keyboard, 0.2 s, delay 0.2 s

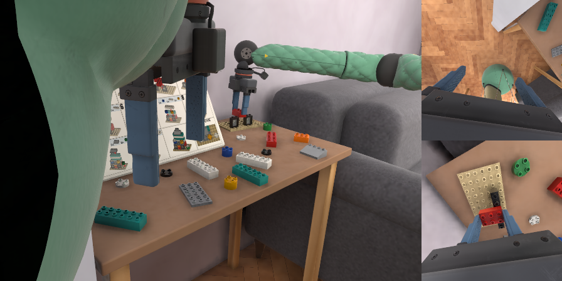R 117 307 1213, -6 100 -4, 53 0 -85, 46. L -33 118 309, 0 100 0, 30 0 95, 110. Base. Camera 1113, 1 34 94, 100 -3 0

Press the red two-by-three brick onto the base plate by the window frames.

R> f15 x10
